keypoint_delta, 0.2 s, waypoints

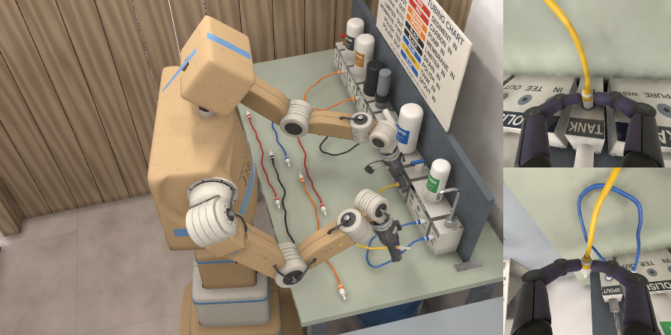R 327 1330 857, 41 91 0, 7 -4 100, 9, tips 0 -14 130, 0 12 130. L 387 1367 1121, 33 94 -7, -19 14 97, 14, tips 0 16 129, 0 -15 130. Base. Camera 1428, -5 74 67, 100 7 0

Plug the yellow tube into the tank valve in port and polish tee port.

R500500500500499509499500491t500507497i500490494 L481477521499501504501500495t500500500i500500500 B500500500
